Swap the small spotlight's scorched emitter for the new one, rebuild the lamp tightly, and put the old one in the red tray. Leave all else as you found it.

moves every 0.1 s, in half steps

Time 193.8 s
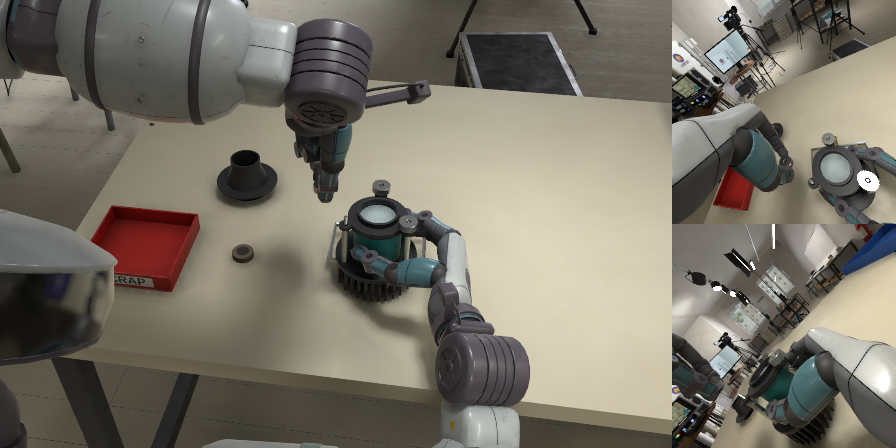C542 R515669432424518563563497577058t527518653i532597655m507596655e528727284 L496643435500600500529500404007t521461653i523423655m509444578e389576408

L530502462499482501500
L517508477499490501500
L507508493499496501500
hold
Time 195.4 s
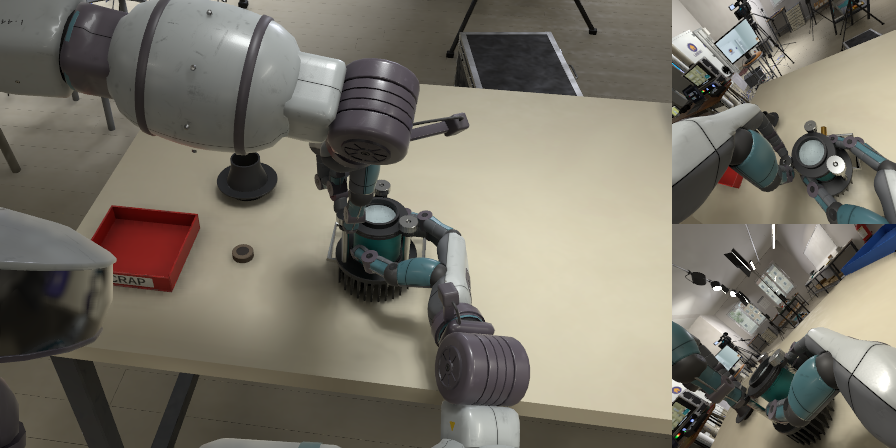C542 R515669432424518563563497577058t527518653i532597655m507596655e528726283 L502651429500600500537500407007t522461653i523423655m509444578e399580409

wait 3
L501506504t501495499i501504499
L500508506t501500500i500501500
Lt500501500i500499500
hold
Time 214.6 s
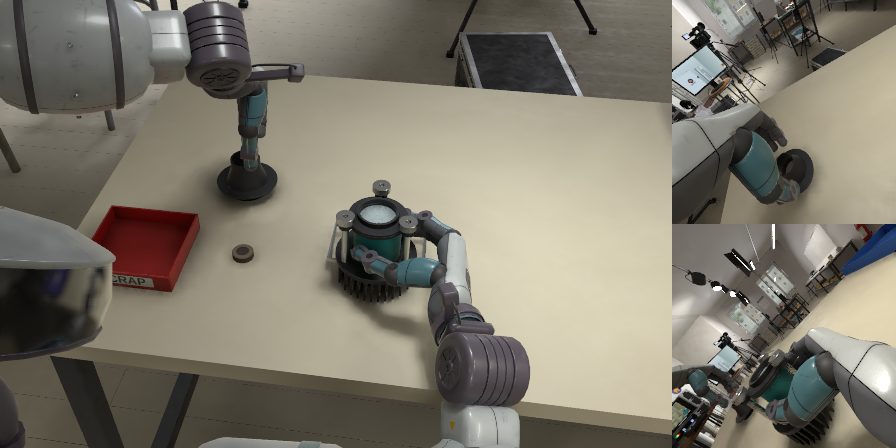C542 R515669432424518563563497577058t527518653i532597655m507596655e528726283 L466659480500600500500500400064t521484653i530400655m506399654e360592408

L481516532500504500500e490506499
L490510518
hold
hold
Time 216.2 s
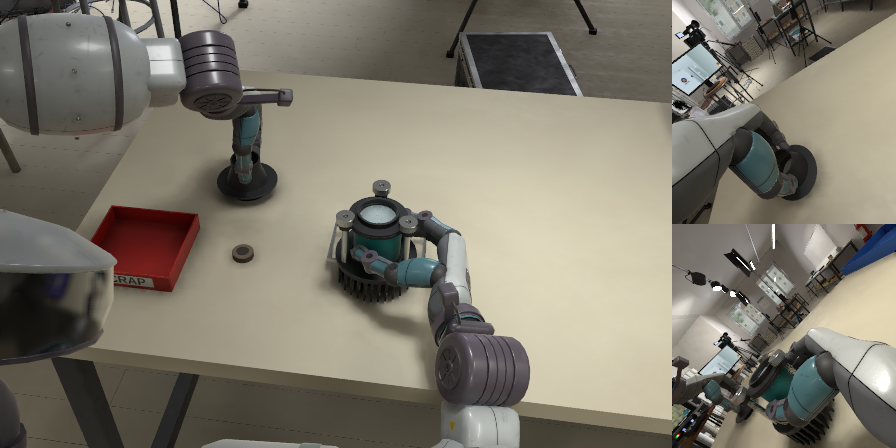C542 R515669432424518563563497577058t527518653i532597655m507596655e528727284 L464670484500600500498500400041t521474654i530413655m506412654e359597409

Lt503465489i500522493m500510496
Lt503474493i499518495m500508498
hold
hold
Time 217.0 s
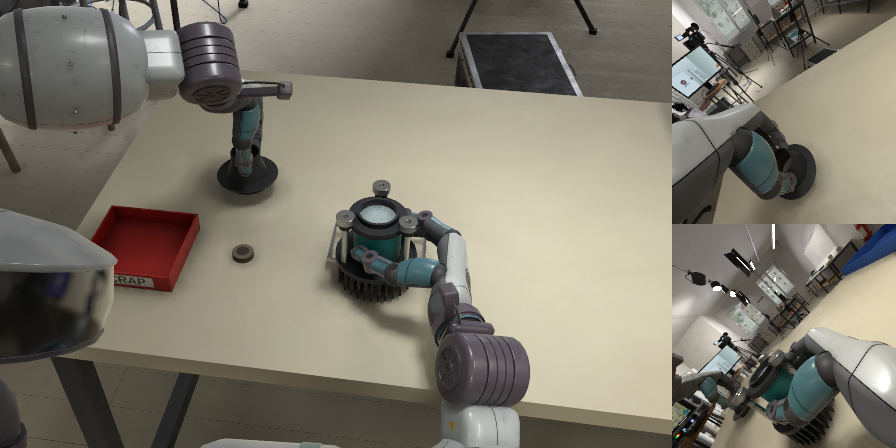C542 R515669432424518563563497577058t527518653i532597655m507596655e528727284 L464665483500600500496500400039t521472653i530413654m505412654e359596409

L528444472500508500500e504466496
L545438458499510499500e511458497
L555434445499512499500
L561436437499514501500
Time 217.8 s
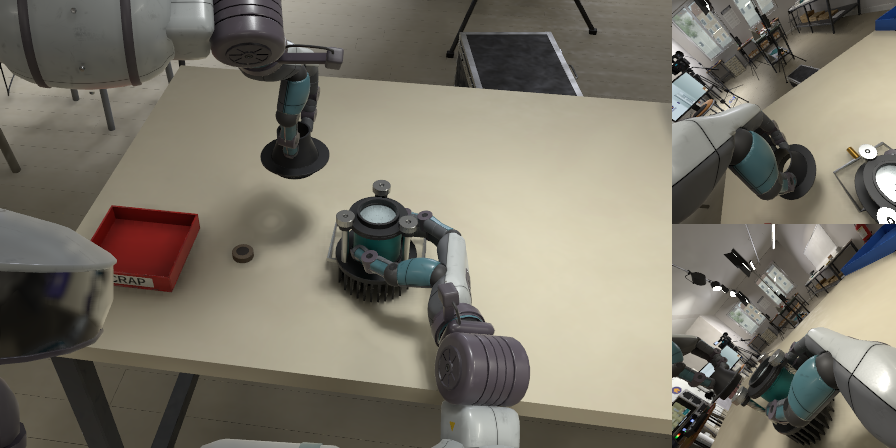C542 R515669432424518563563497577058t527518653i532597655m507596655e528727284 L487640458500600500479500402039t521472653i530413654m506413654e367581407

L574452424499514499500e542466497
L571460427497512500500m500508498
L568468432497512500500t504474493
L561484439500510500500
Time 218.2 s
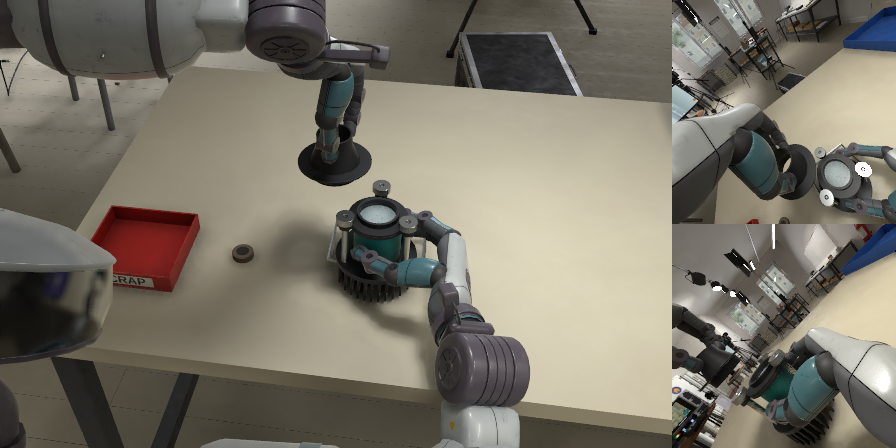C542 R515669432424518563563497577058t527518653i532597655m507596655e528727283 L501632443500600500471500404039t521472653i530413654m506413654e376575407

L551498449500510500500e540490500
L534514466e527498502
L520524483497504500500e514506503
L508522497
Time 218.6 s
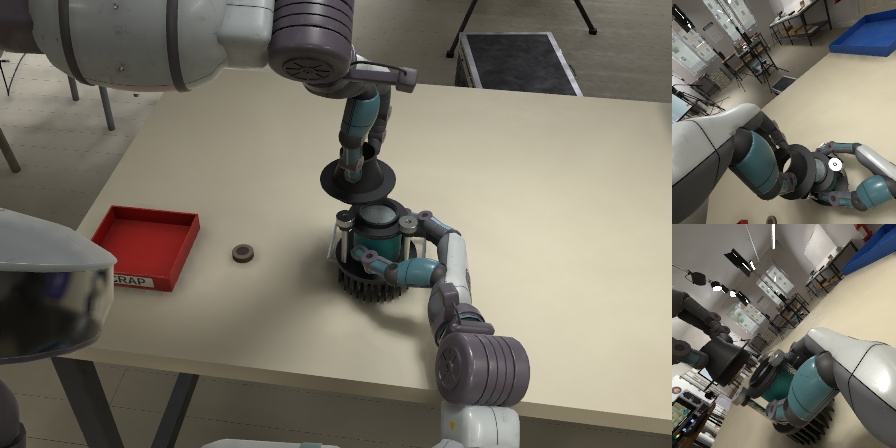C542 R515669432424518563563497577058t527518653i532597655m507596655e528727284 L507634436500600500467500406039t521472653i530413654m506413654e382574407

L504510501499502499500
hold
hold
hold
L513506499
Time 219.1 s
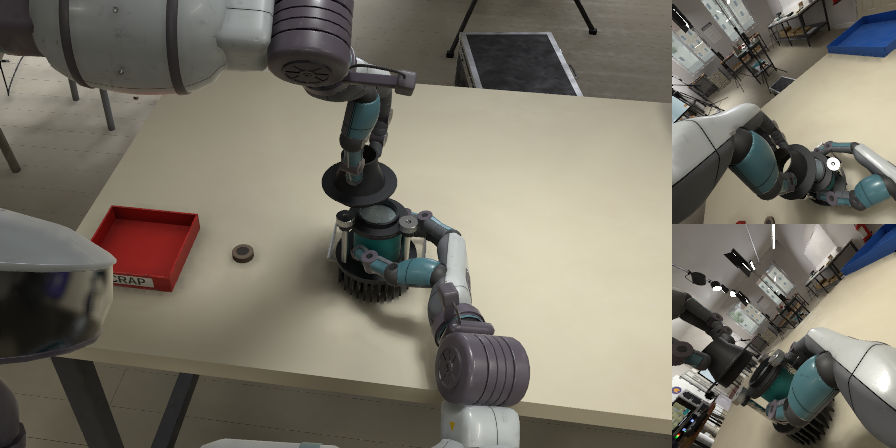C542 R515669432424518563563497577058t527518653i532597655m507596655e528727284 L507634436500600500467500406039t521472653i530413654m506413654e382575408

L527508493500500503500
L537512489
L537516489500500503500
L523522494
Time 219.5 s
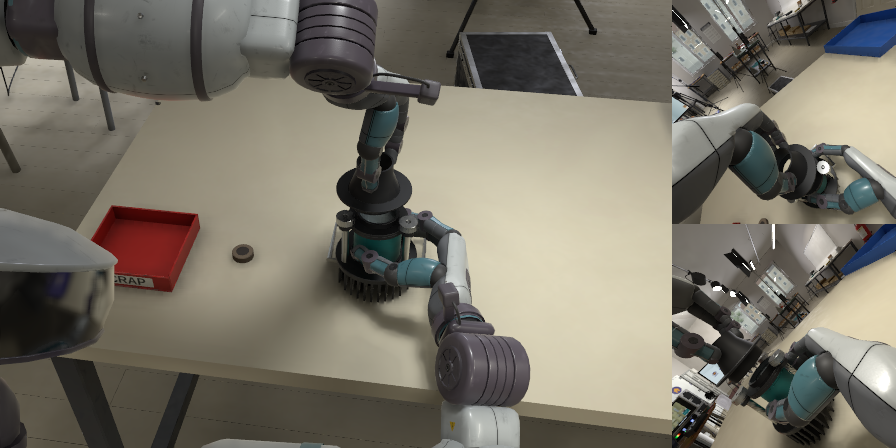C542 R515669432424518563563497577058t527518653i532597655m507596655e528727284 L513636434499600500467499406039t521472653i530413654m506413654e388575408

L510522499e514500500
L501516504e504496499
Le501496499
hold
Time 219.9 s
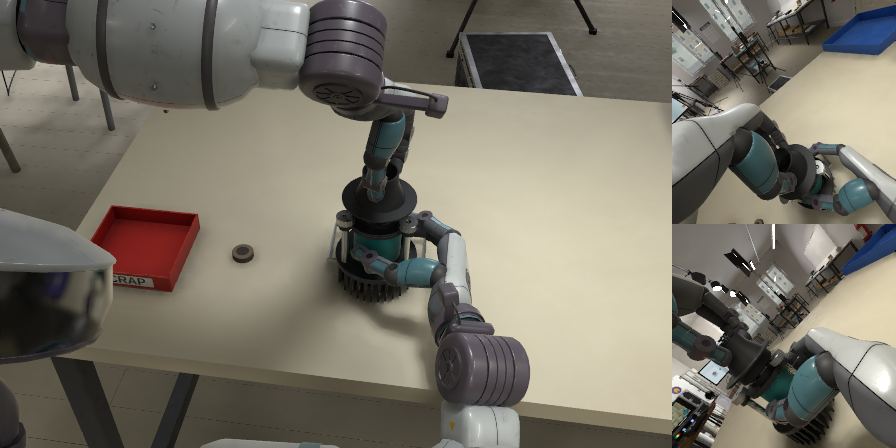C542 R515669432424518563563497577058t527518653i532597655m507596655e528727284 L514639433499600500467499406039t521472653i530413654m506413654e390575408

hold
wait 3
L500508503
L500512503
L501516504
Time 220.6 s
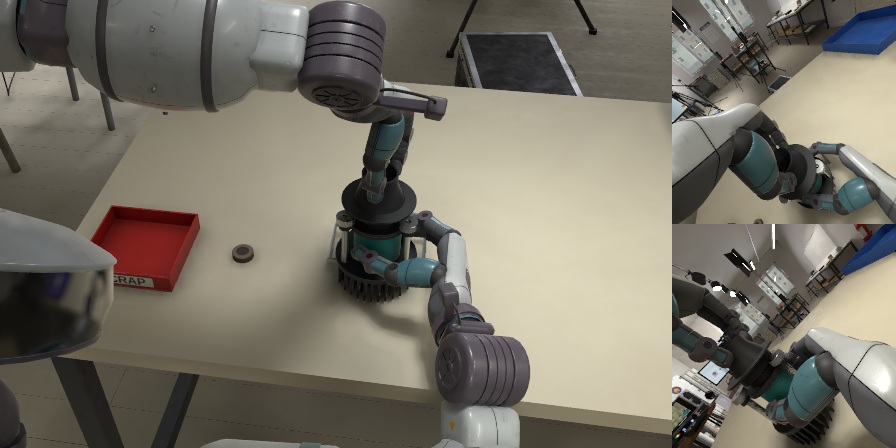C542 R515669432424518563563497577058t527518653i532597655m507596655e528727284 L514640433499600500467499406039t521472653i530413654m506413654e390576408

L503514503
L503514503
L501514501
L500516503
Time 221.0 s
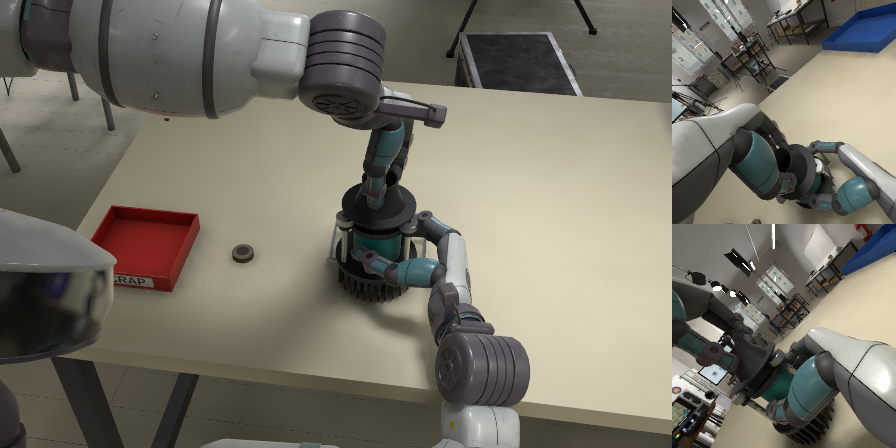C542 R515669432424518563563497577058t527518653i532597655m507596655e528727284 L514642433499600500467500406039t521472653i530413654m506413654e390577409

L501518504t504472492i499519495m501509497
L501522504499500501500t505468491i499521494m501510497
L503528503t505464489i499524493m501511497
R501522504 L501532501t505462487i499525492m500512496
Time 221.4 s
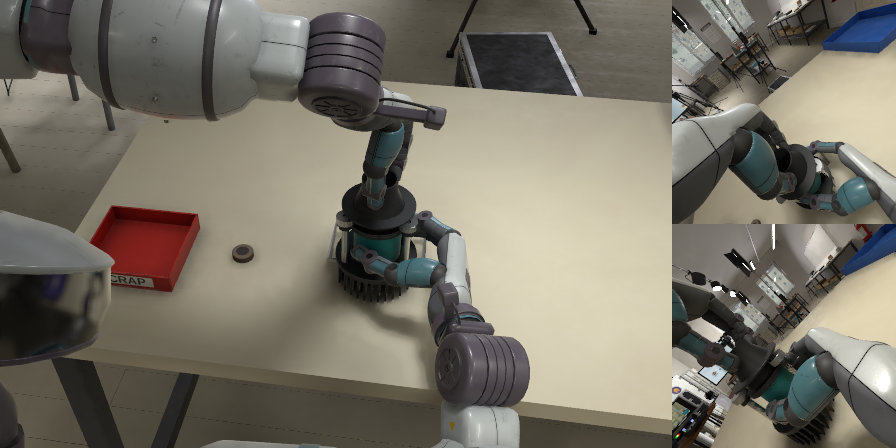C542 R515669432424518563563497577058t527518653i532597655m507596655e528727284 L514642433499600500467500406038t522472653i530414654m506413654e390578409

L500536503t504463488
L500540503
L500544503
L503504506499500501500
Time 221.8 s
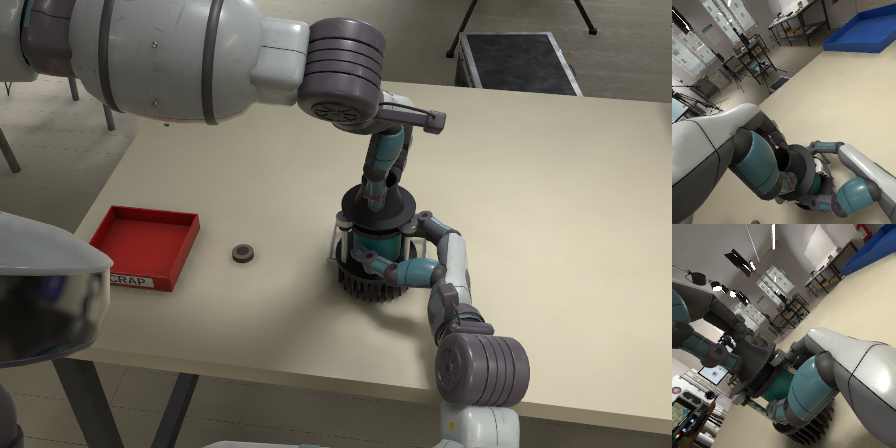C542 R515669432424518563563497577058t527519653i532597655m507597655e528727284 L514643433499600502467501406037t522472653i529415654m505413653e390578409

L501504504
hold
hold
hold
hold
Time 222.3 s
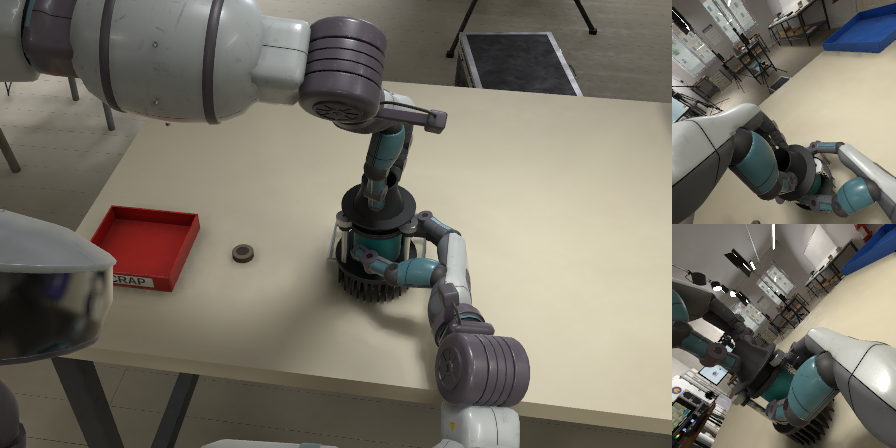C542 R515669432424518563563497577058t527518653i532597655m507596655e528727284 L514642433499600501467501406038t522472653i529415654m505414653e390578409

L500502503496500501500
L500500503
hold
hold
hold
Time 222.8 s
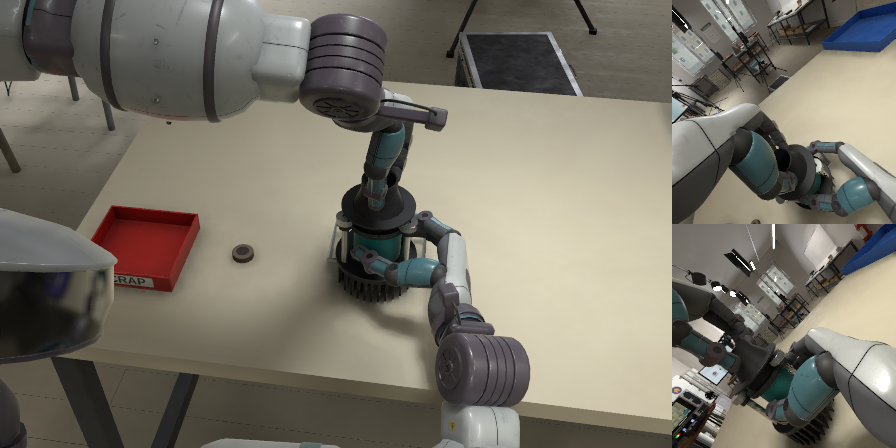C542 R515669432424518563563497577058t527518653i532597655m507596655e528727283 L514642433499600500467500406038t522472653i529414654m505414653e390578409

R501514504 L500500503t501480495i500512497m501506498
R500508503t498532493i498479496m499488497 L500498503t500501500i500501500m500501500
R500500503t499511499i499493499m500496499 Li500499500m500499500
R500494503t501500500i501500500m501500500
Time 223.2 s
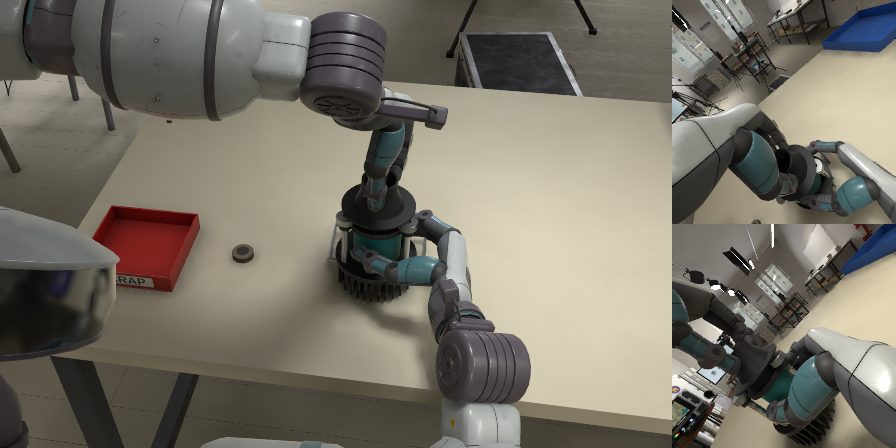C542 R515668432424519562563498577060t525517653i531597655m507597655e528727284 L514642433498600500467499406042t522475653i529413654m505413653e390578409

Rt501500500i500501500m500501500 Lt500499500i500499500m500499500
Rt502500500i500501500m500501500 L500498500t500500499m500499500
Ri500501500m500501500 L500486500t500503499i500495500m500495500
Rt502499500i500503500m500503500 L500472500t499508499i500491500m500491500
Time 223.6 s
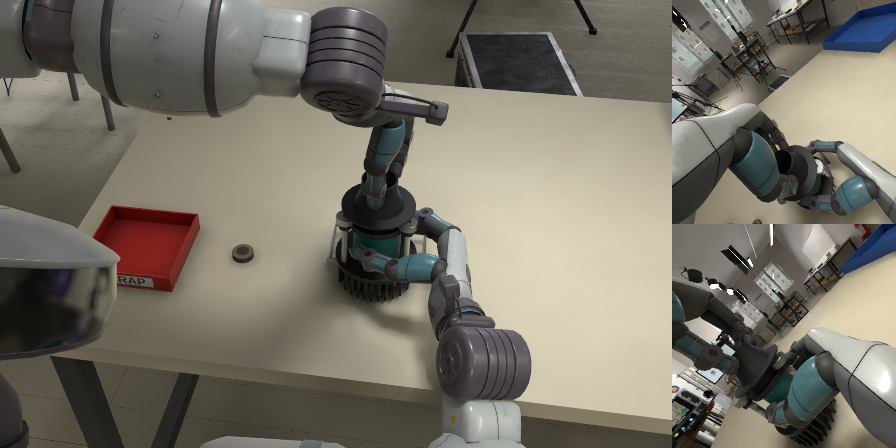C542 R515668432424519562563499578064t526515654i532599655m507599655e529727285 L514640434498600500467499406047t522477652i530409654m505409653e390578409

Rt500495500i500507500m500507500 L500458500t499510500i500489500m500489501e500472492
R500500500t497492500i499509500m499509500 L500448500t500506501i500493501m500493501
Rt496492500i499509500m499510500 L501444501t500501501
R501500499t496494500i499506500 L501450501
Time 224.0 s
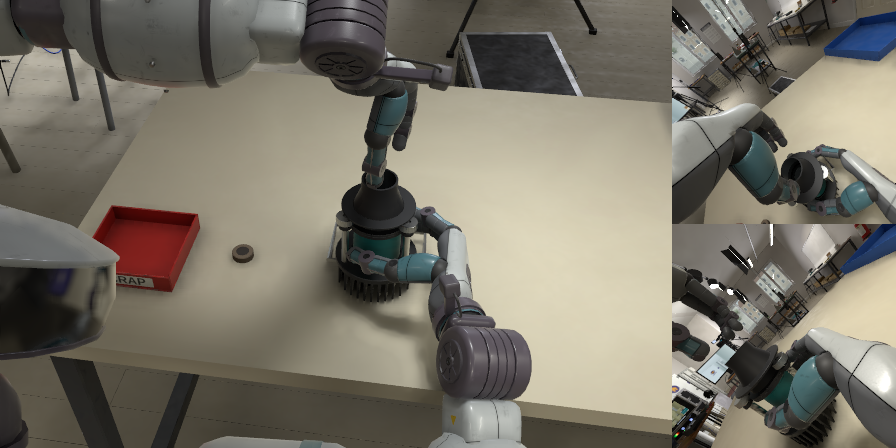C542 R515668432424519562563499578082t524507654i531609655m506609655e529726285 L514630433498600500467499406063t521484653i530400655m505401654e390573407

R511498492t497498500i499502500m499502500 L501470501
R524496482 L500488500
R535492470
R545490463e533488465 L500500500
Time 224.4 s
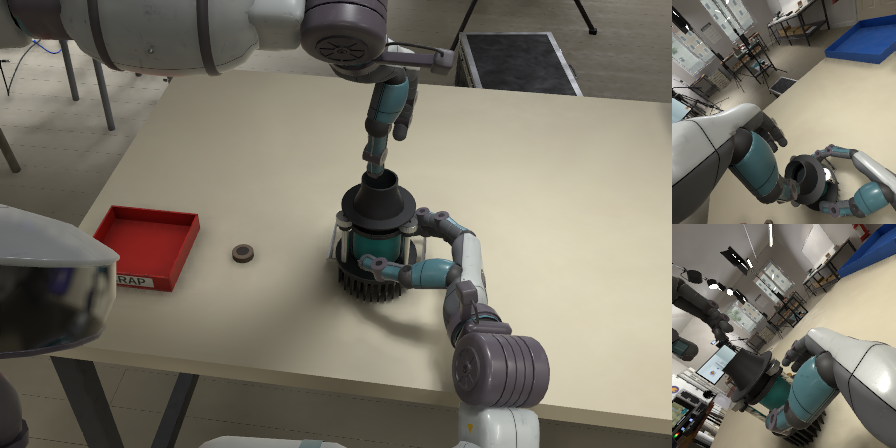C542 R520666428424519562563499578084t521506654i530610655m506610655e532725282 L514627434498600500467499406063t522484653i530400655m505401654e390571407

R555486456e540484458
R561484451e544480451 Lm501500500
R561474451e548476455
R554464455e545478466
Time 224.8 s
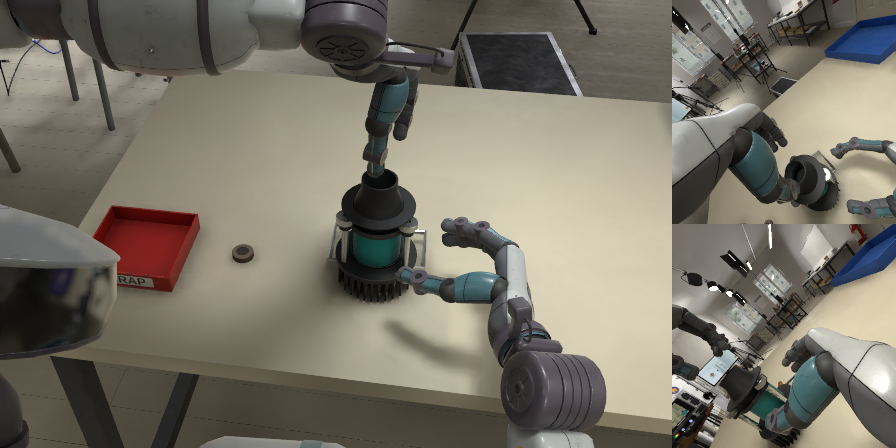C542 R532662418424519562563499578084t521506654i530610655m506610655e541721273 L514627434498600500467499406063t521484653i530401655m506401654e390571407

R540446466e544480490
R528434477e542480511
R517436486e538482521
R511448492e532486521
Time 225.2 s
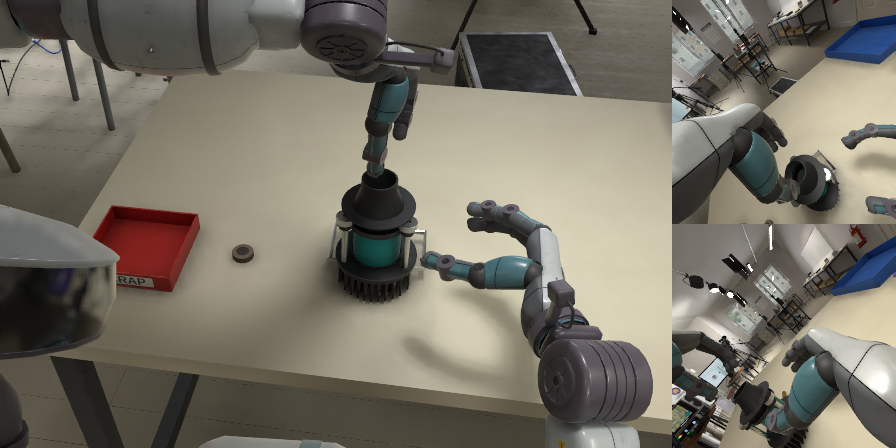C542 R538650414424519562563499578084t521506654i530610655m506610655e549717273 L514627434498600500467499406063t521484653i530401655m506401654e390571407

R506468494e518492513
hold
hold
hold
hold
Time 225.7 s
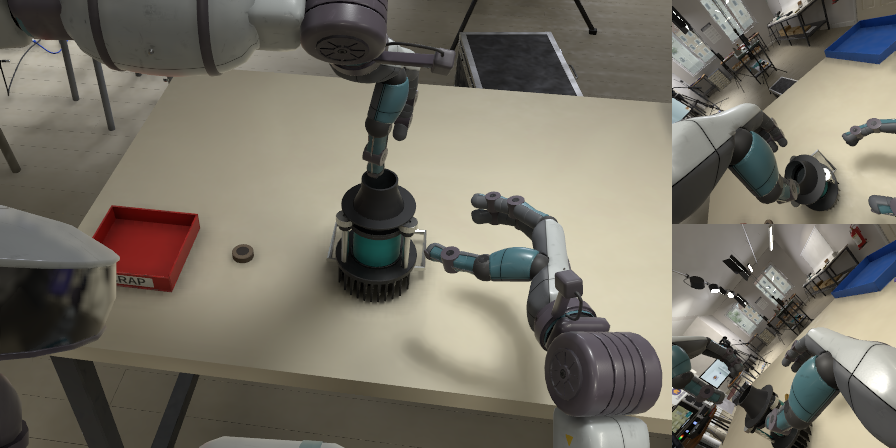C542 R538647413424519562563499578084t521506654i530610655m506610655e552716275 L514627434498600500467499406063t521484653i530401655m506401654e390571407

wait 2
L499498499
hold
L499498499
hold
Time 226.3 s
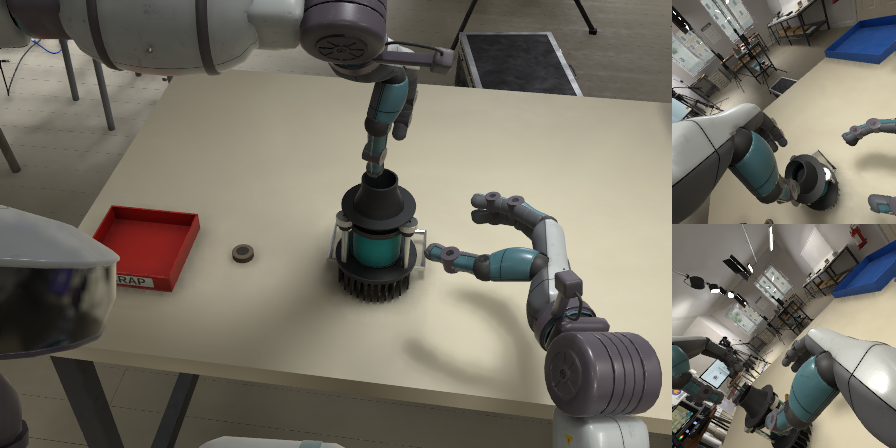C542 R538647413424519562563499578084t521506654i530610655m506610655e552716275 L514627433498600500467499406063t521484653i530401655m506401654e390571406

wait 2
Lt500503501i500496501m500506498
Lt500512501i497486501m500522487
Lt500522500i494477499m501537465
Lt500525498i493479498m502536450
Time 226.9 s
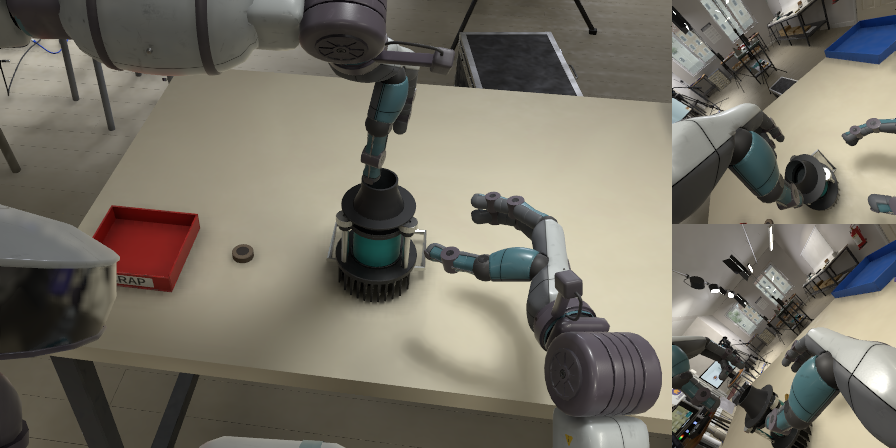C542 R538647413424519562563499578084t521506654i530610655m506610655e552716275 L514627433498600500467499406073t521501654i525381655m507434628e390571407

Li495485497m502518459
Lt500508498m501506477
Lm501501490
hold
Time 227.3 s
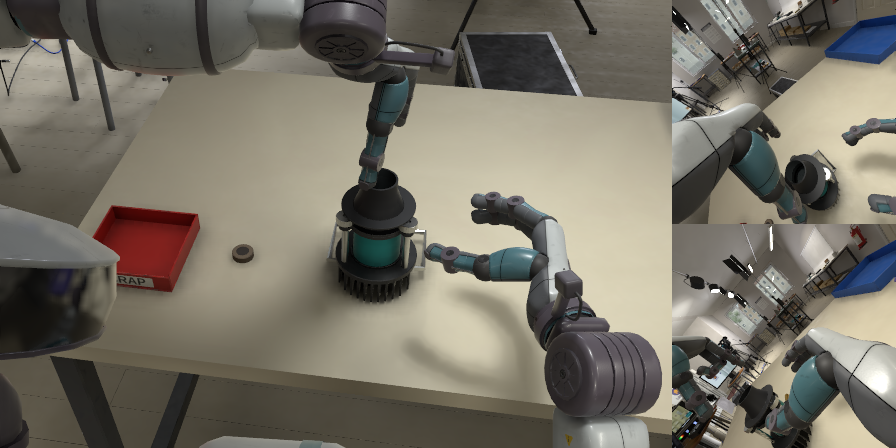C542 R538647413424519562563499578084t521506654i530610655m506610655e552716275 L514627433498600500467499406084t521513652i522372653m509445594e390571407

hold
hold
L489510503500502500500t500494502i500502501
L476522504500504500500t500490501i500505501
L462536507500506500500t500488501i500508501e459514504
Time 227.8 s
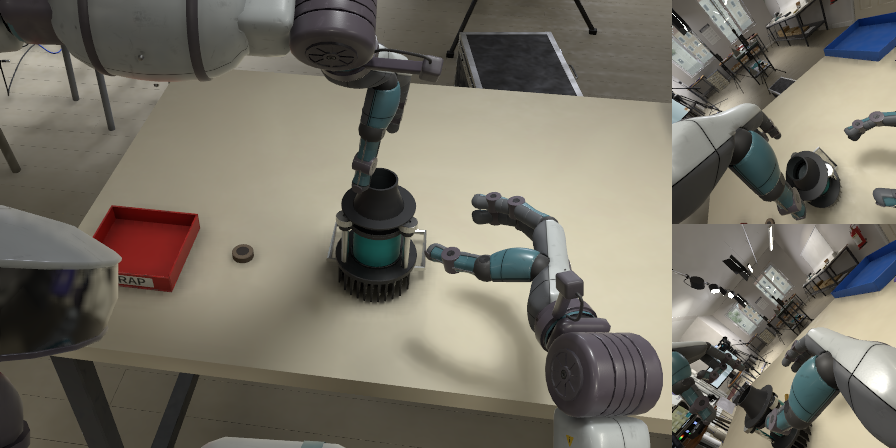C542 R538647413424519562563499578084t521506654i530610655m506610655e552716275 L511630434498600500465499406074t521505654i522377655m509445593e387572407

L455542508500508500500t500489500i500509500
L443552511500510500500t500490500i500510500
L436562512499512499500t500490500i500510500
L428570515499512499500t500491499i499510500e418546502
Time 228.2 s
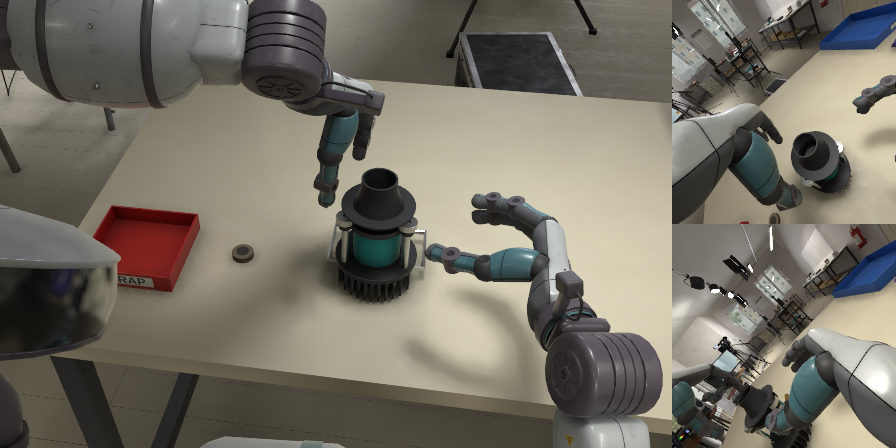C542 R538647413424519562563499578084t521506654i530610655m506610655e552716275 L500641436499600500458499409054t521492653i522390655m509445593e375578408

L424572517497514500500t501490493i500510495e417546498
L422572515497514500500t502489486i501510489e415546494
L422572515499514499500t502491484i502510485e414546490
L422574515499514499500t501494488i502509486e415548485
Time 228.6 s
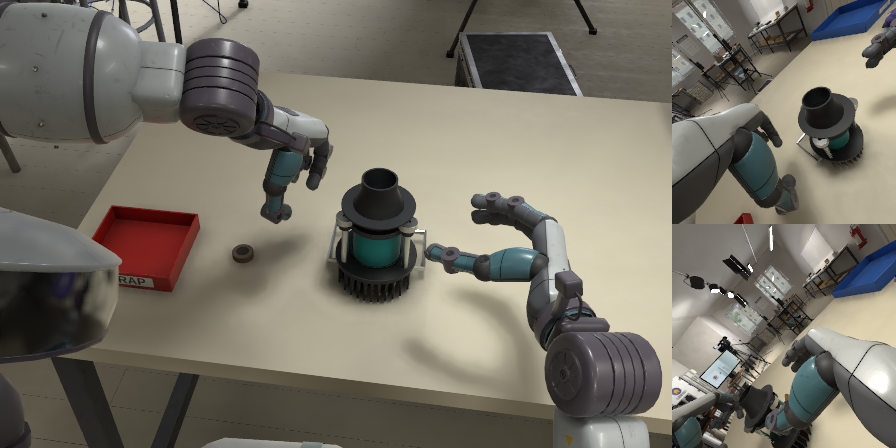C542 R538647413424519562563499578084t521506654i530610655m506610655e552717275 L484656440499600499450499414033t524478638i523405641m509445593e358588407

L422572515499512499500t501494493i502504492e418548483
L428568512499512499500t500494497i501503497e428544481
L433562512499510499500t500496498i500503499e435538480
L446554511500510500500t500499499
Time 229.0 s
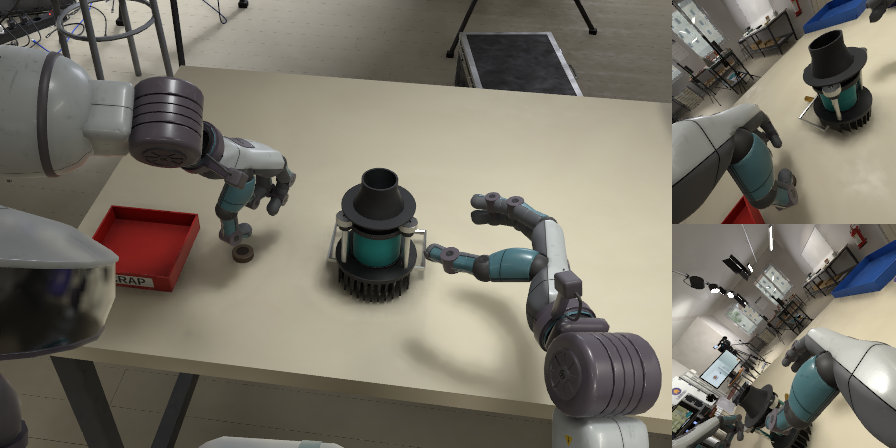C542 R538647413424519562563499578084t521506654i530610655m506610655e552716275 L470669442499600499443499418024t524473633i525410635m509445593e343597403

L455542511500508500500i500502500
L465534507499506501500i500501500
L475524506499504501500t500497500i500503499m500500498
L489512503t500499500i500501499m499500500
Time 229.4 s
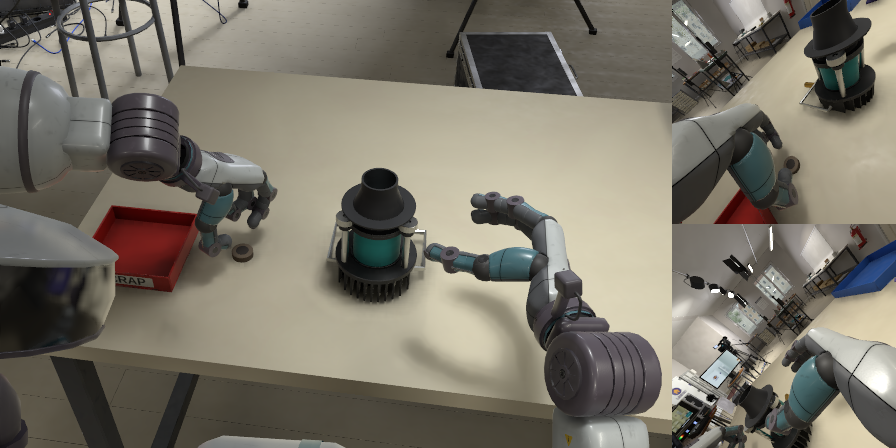C542 R538647413424519562563499578084t521506654i530610655m506610655e552716275 L463675444499600498439498421022t524471633i525413635m509445592e336601401

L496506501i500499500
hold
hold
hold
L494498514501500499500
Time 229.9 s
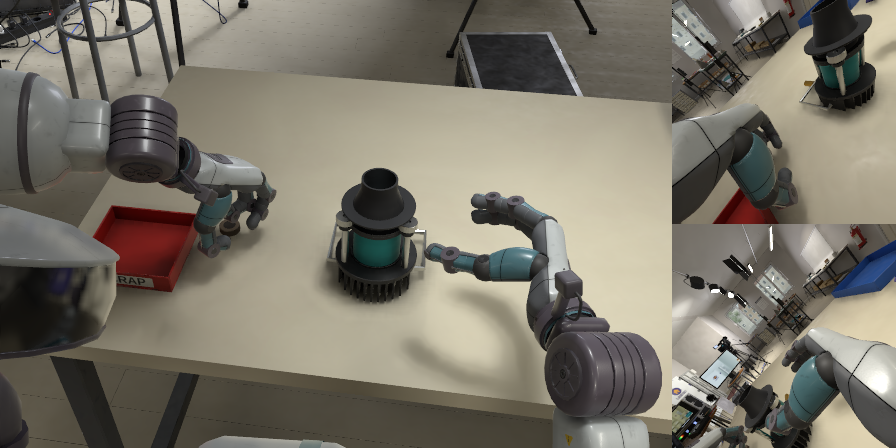C542 R538647413424519562563499578084t521506654i530610655m506610655e552716275 L463676444499600498439498421023t524472633i525411635m508445593e335602401

L489498531
L483498548501500499500e494500497
L483498551501500499500e494498497
L484498547503500497500e494500497
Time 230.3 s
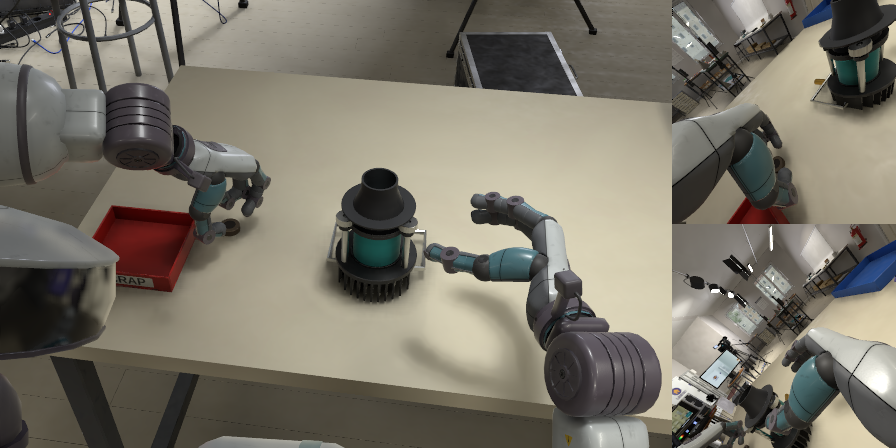C542 R538647413424519562563499578084t521506654i530610655m506610655e552716275 L460675452499600499439499421023t524472633i525411635m508445593e334602400

L487498535e494502497
L493500518e500504500
hold
L500502500
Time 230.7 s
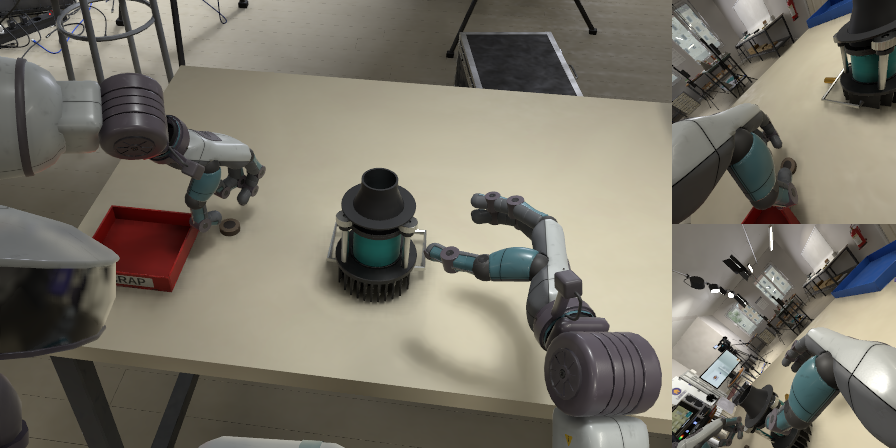C542 R538647413424519562563499578084t521506654i530610655m506610655e552716275 L458675457500600500439500421023t524472633i525411635m508445593e333602400

hold
hold
L499514507
L496528513
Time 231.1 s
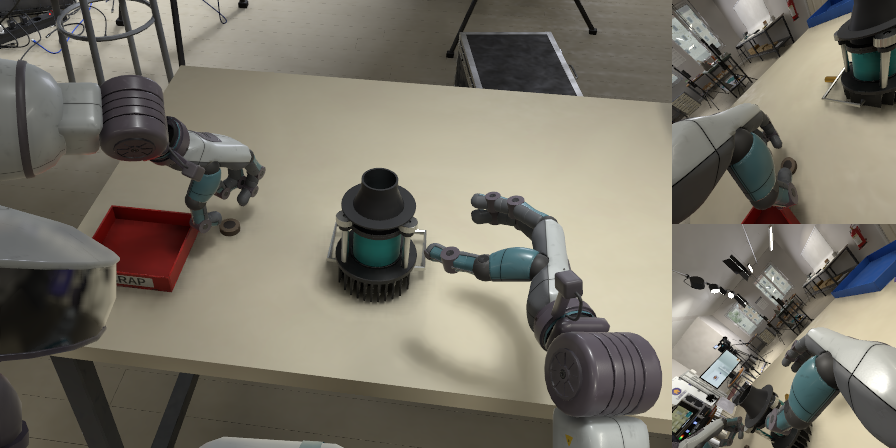C542 R538647413424519562563499578084t521506654i530610655m506610655e552716275 L458677457500600500439500421023t524472633i525411635m508445593e333603400

L493540513
L494542508t500499500i500501500e501516501
L496536504t500495500i500505500
L499528501t500492500i501508500
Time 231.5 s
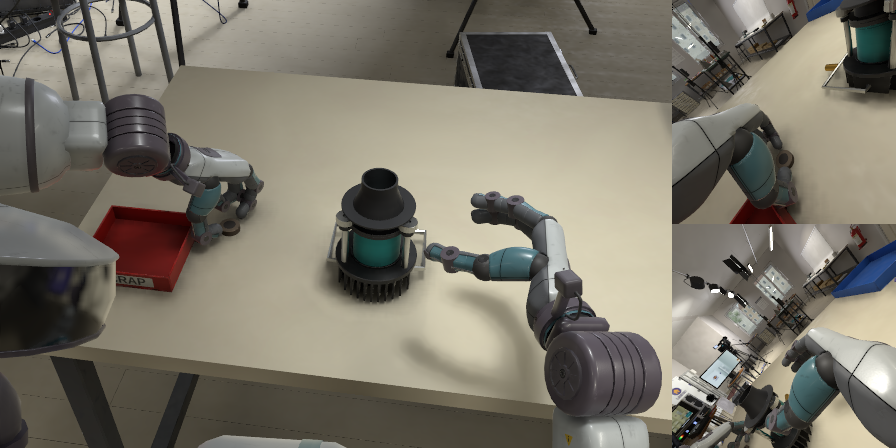C542 R538647413424519562563499578084t521506654i530610655m506610655e552716275 L457684459500600500439500421018t524469633i525415635m508445593e334607400

Lt500490500i501510500
L501506501t500492500i501510500
Lt500504500i500500499
Lt501502498i501502498m501500497
